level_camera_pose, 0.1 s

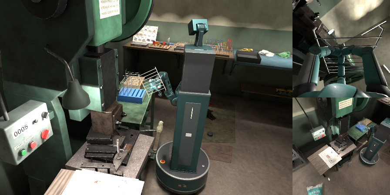R 59 664 1397, -26 -25 -93, 52 -85 8, 1, tips 0 -8 137, 8 4 137, -9 5 137. Base. Camera 1754, 1 47 88, 100 -3 0
R515666599474475407552415508001t500500500i500500500m500500500 B500500500

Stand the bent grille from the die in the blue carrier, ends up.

R515666599474475407552415508000t500504497i494497495m506496496 B526500500
